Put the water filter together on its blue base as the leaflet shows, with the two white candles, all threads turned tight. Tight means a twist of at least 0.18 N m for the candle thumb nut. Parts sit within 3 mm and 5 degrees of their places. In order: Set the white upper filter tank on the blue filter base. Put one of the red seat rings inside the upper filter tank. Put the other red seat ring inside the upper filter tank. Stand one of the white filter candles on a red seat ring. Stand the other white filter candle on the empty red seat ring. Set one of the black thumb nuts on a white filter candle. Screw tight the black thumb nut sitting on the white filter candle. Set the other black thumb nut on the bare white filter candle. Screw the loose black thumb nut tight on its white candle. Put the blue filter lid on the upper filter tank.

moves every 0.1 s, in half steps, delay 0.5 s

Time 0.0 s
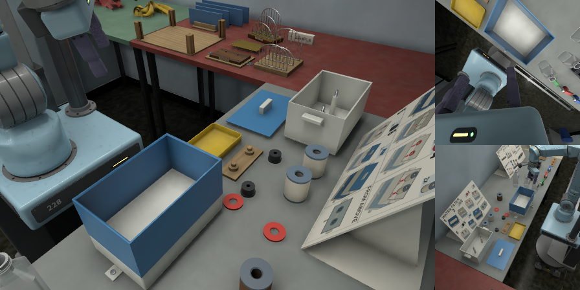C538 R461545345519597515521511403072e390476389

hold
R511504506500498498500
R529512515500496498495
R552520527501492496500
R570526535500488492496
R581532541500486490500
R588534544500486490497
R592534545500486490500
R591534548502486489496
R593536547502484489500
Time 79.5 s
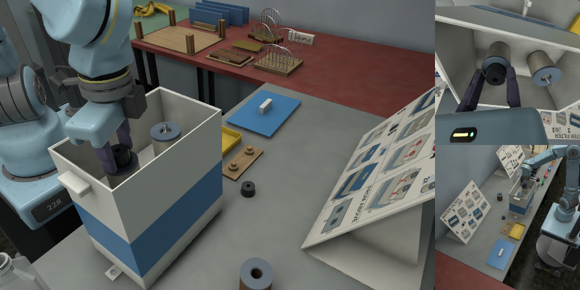C538 R463574339501600500503500600041e402478370

R493500487500404500500
R495500485500404500500
R497500482500400500500
R499498484500396500500e488506470
R503500485500406500497
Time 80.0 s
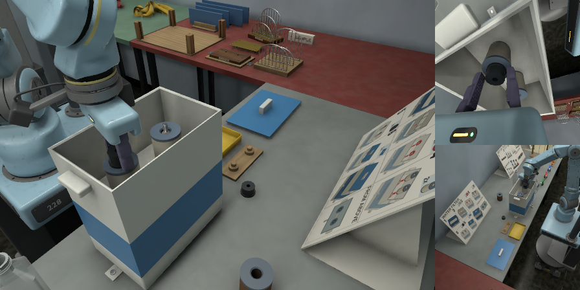C538 R459574337501600500424501565041e399478370

R506500489500424500500
R505500495500450500500
R502500498500478500500
hold
hold
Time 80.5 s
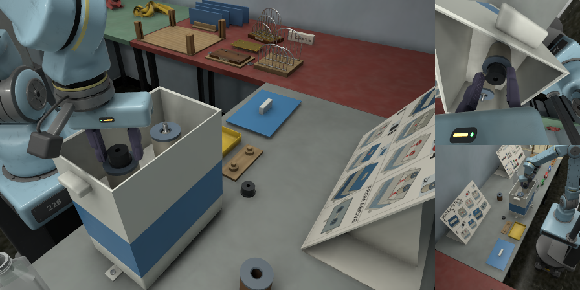C538 R459574333501600500403501477041e396479363

hold
hold
R502500502500500500495
R504500501500500500486
hold
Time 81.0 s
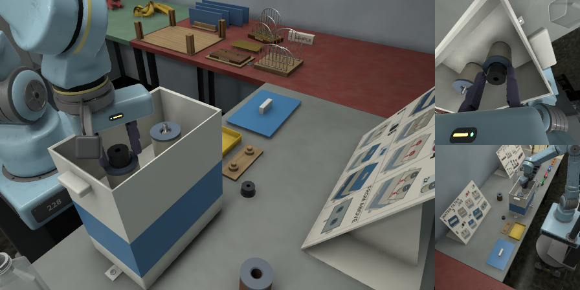C538 R459574332501600500414501448038e395480361

hold
R500502500500500500492
hold
hold
R500502500500504500504
R498502502500526502500
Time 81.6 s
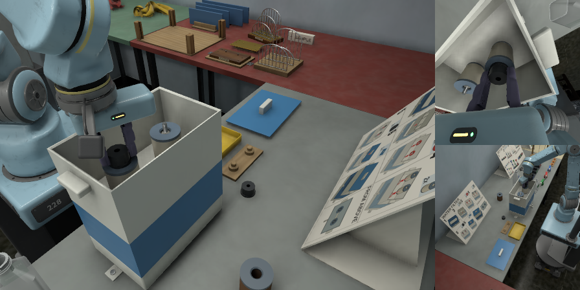C538 R460574332501600500414501448028e396480360

R499502506500552502500
R498502509500578502500
R498502513500598500500
R500502512500604500500
R504502511500600500500
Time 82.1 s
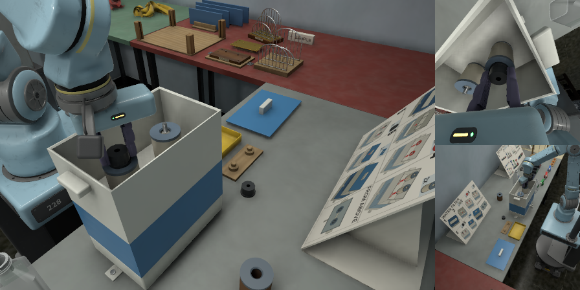C538 R460574332501600500411501455028e396480361

R506502511500598500500
R508502511500598500500
R510502508500598500500
R511502506500598500500
R511502506500598500500
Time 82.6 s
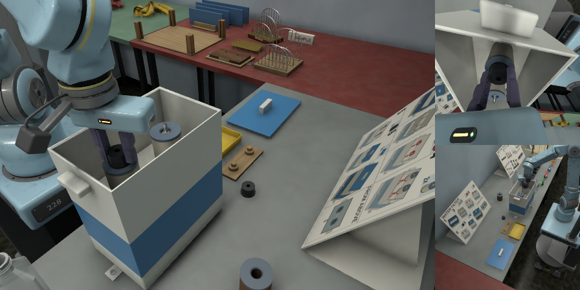C538 R460574335501600500408501539028e399478368

R513502504500598500500
R515502501500598500500
R514502497500600500500
R513502495500598500500
R511502494500598500500
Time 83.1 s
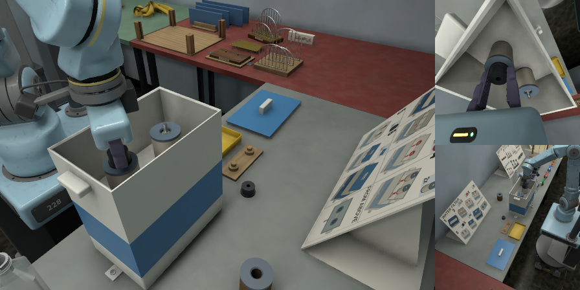C538 R462574337501600500476500597028e401478370

R511502492500600500500
R508502490500602500500
R506502489500602500500
R504502487500602500500
R502502487500604500500e505502493
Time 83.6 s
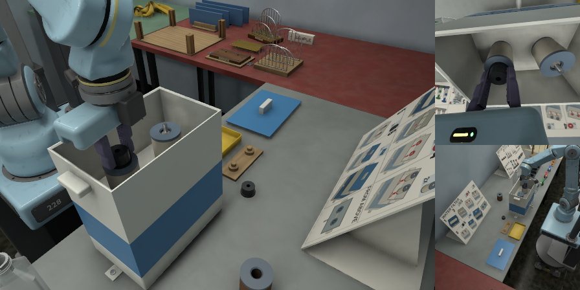C538 R465574336501600500564500577028e404479369

R500502488500604500500e503502493
R498502488500604500500
R494502489498606500500
R492502489498608500500
R490502492500608500500
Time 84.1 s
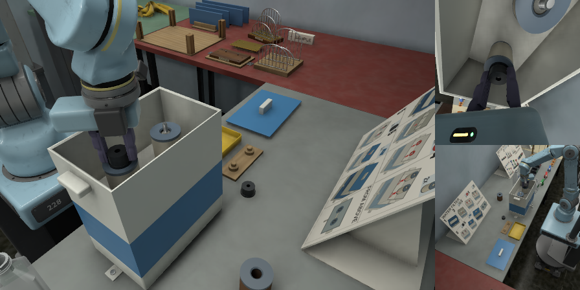C538 R466575333500600500600500491028e407479368

R491502494500596500500
R491502496500576500500
R493502497498558500500
R494502499498548500500
R496502501500534500500
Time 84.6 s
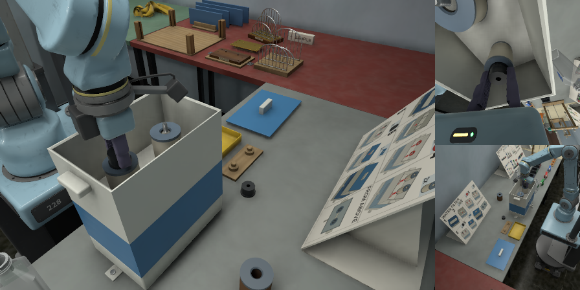C538 R465575331500600500546500411028e407479369

R498502500500520500490
R498502500500514500500
R498502500500512500500
R498500500500510500500
R498500500500510500500
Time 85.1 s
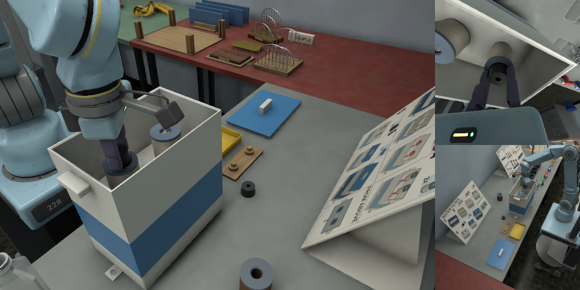C538 R463575330500600500497500400029e407479371

R498500500500510500500
hold
hold
R500502498500508500500
R500502498500514500500
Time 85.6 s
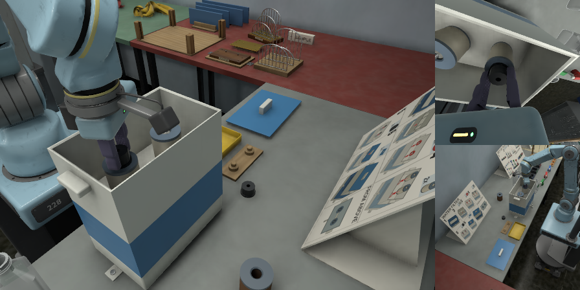C538 R463575330500600500487500401029e407479371

R498502498500518500500
R498500498500518500500
R498500500498514500500
R500500500498510500500
R500500498500506500504
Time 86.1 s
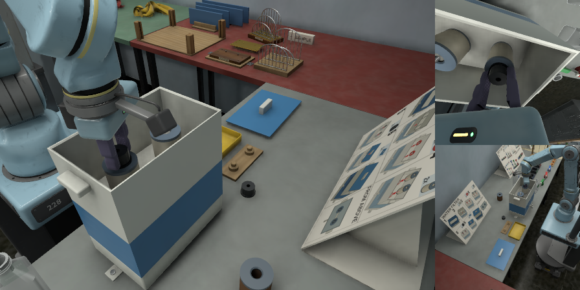C538 R462575330500600500481500402028e407479371

hold
hold
hold
hold
R500502500500518498500
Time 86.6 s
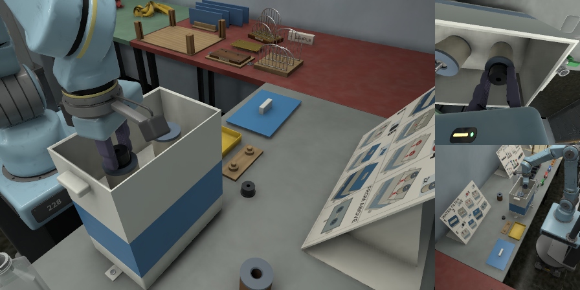C538 R462575330500600500471500404028e407479372

R498502500500534498500
R496502501500540500500
R494502501500540500500
R496502501500534500490
R498500500498524500500
R498500500498514500500
hold
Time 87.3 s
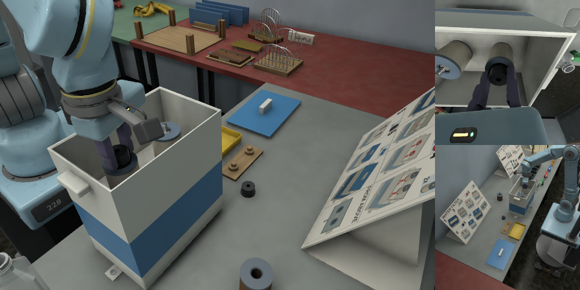C538 R462575330501600500457500410029e407479372

hold
R500500500500502500500
hold
hold
R500500500500502500510
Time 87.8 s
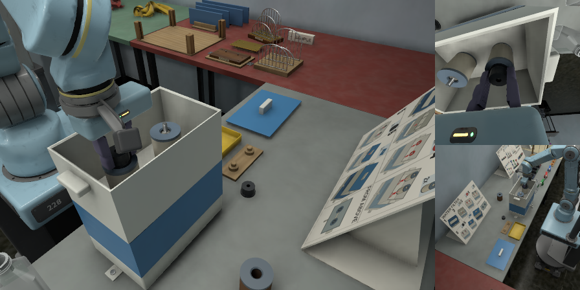C538 R461575331501600499438500421029e406478373

R500500500500502500508
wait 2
R500490500
R497472496
R506450501500498500500
R525434512502494502500
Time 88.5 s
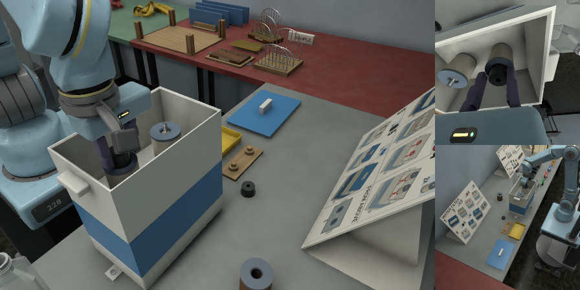C538 R461575331501600499438500422037e407478373

R550440527503488506500
R573466539506484509500
R588484546506482509500
R593490549506480509500
R592490551506480509500e565522469
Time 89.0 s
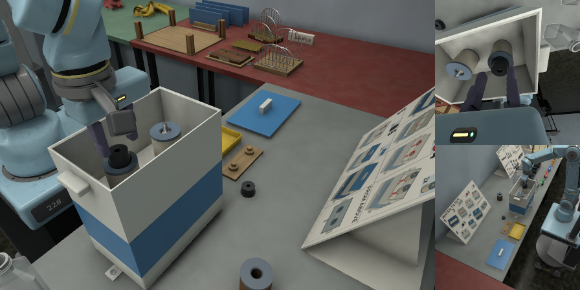C538 R463565332500600500439500421037e404478376

R593494549506480511500e571528468
R591506548506478511500
R587524548504476511500
R580544544504476511503
R570562537505476513500
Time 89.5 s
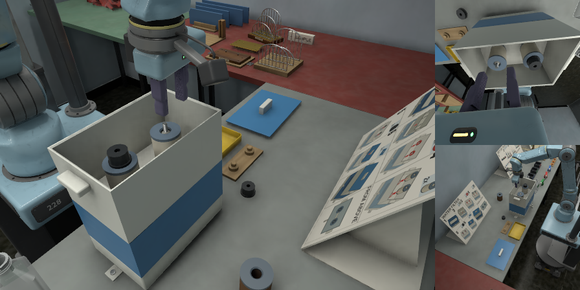C538 R486559344492600505454500411037e418481370

R557578530503478514500
R543590524502478512500
R534598520502478510500e567558487
R530600517502480510500e565560487
R525600512502480510500e562562492
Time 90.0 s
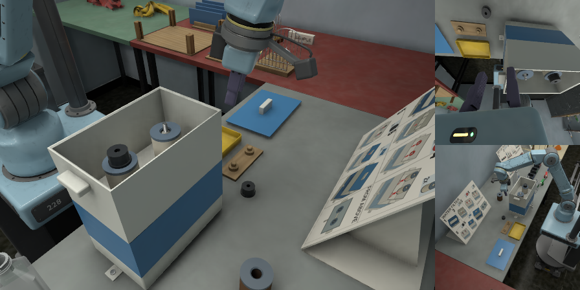C538 R508567356479597506474501403040e442494364

R518602509500478510500e558564497
R511602506500480510500e553564498
R507598503500482510500e549562499
R502580502500484508500e538550499
R500558500499488506500
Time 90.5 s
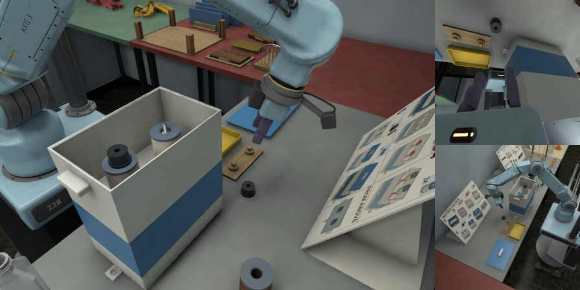C538 R518593361467594503494501400040e461510362

R500532500
R500512500500498500500
hold
R500500500
hold
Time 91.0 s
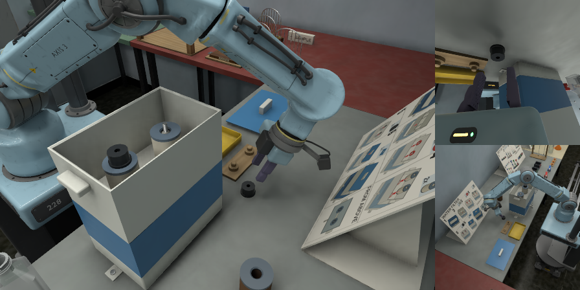C538 R519617362459591496510500400040e472525361

R496508499
R489518498
R484528499
R482534501
R484534503500498502495
R489526504
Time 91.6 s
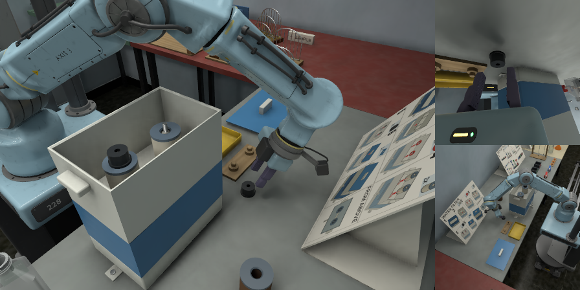C538 R519619362459591496511500401040e473526361

R491516506
hold
hold
hold
R500500500500500500488
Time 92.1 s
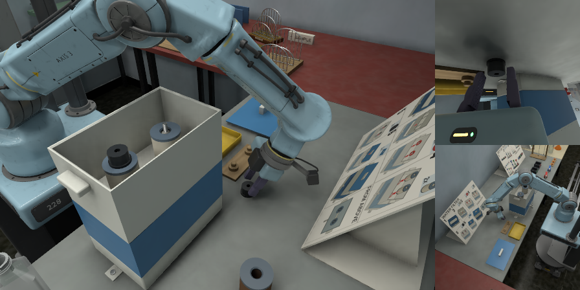C538 R515627362458591496511501401035e474528361

hold
hold
hold
hold
hold
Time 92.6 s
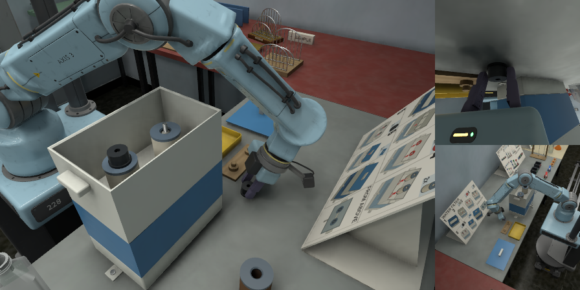C538 R514628363458591496511500401031e474528361

R500500500500500500490
hold
hold
hold
hold
R500480500
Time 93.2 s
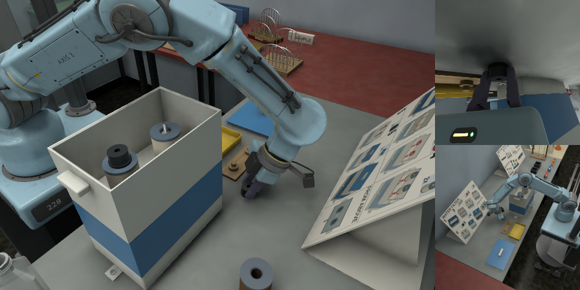C538 R514628363458591496511501401028e474528361

R500456502
R500428502502502498500e474460501
R500410500500506500500e465452501
R498398498500508500500
R498394500500508500500
R491394498500506502500
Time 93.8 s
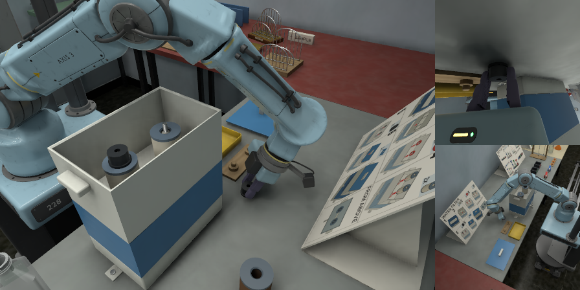C538 R514625363458591496511500401028e472525361

R487394494500506502500
R480394494500508500500e456452504
R476398492500508500500e454456503
R471400489500508502500e453458507
R465402488498508502500e451458510
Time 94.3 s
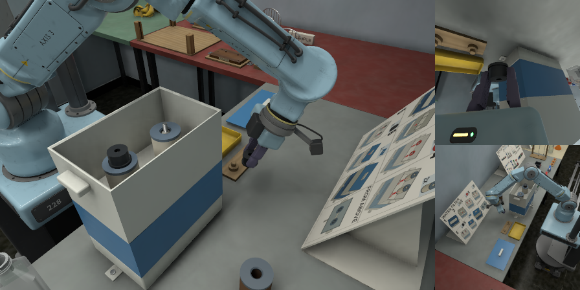C538 R514599363459591498506501400028e462511364

R445418480498510500500
R426442474500510500500
R412474468500508502500
R406500467500508502500
R408518467500508500500
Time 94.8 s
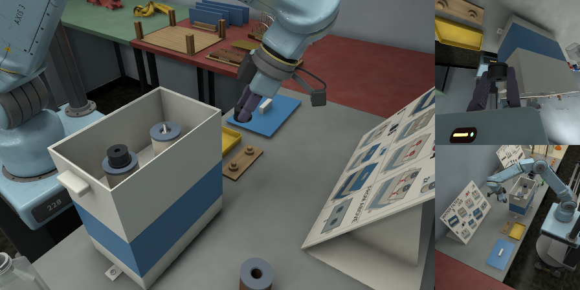C538 R508571361458591501499501400028e449499366

R417526471500506500500
R448532482500504500500
R478532492
R495522497
hold
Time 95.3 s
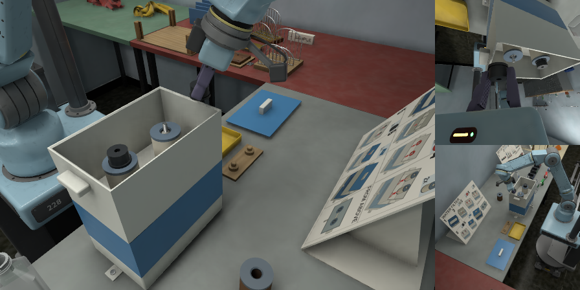C538 R486562353459591504491501400028e430487367

R500500500
hold
hold
R500504500
R500510502
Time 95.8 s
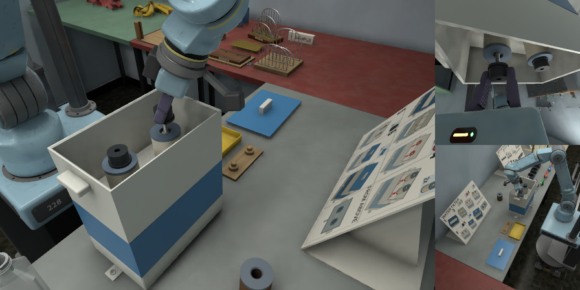C538 R476569350459591505489501401028e427485367

R498512502
R498512502
R500510500
R502510500
R500512500
R500512500
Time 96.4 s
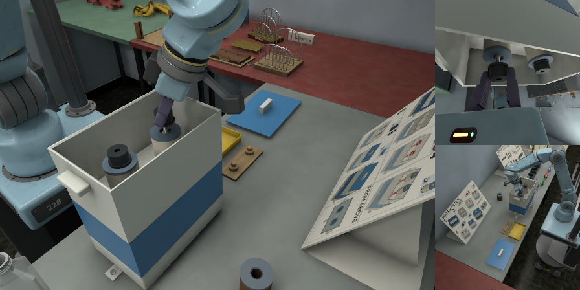C538 R476570350459591505489500401028e427486367

R500508498
hold
hold
R500502500500500500513
hold
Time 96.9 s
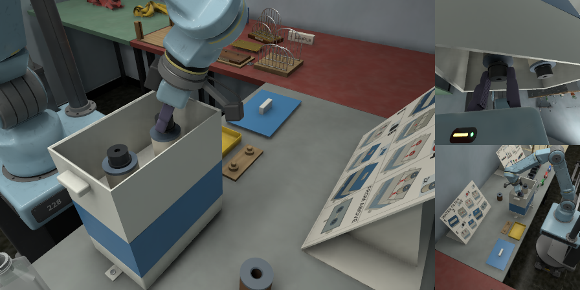C538 R476573350459591505489501401028e428486366

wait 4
R500502498
R499502494
R500502492500500498500
R500502492497500484500
R501502496498496470500
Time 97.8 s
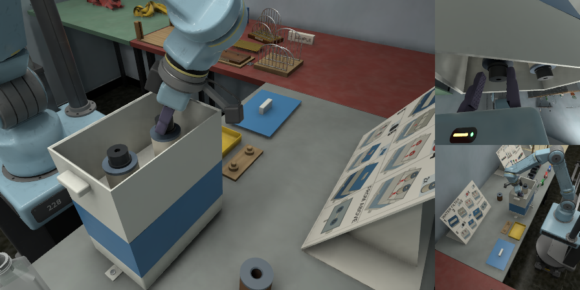C538 R476574350459591505489500401041e428486366

R506500499500474457500
R514500499501448453500
R515500503505426460500
R517500503507410472500
R517500505507402484500e484498489
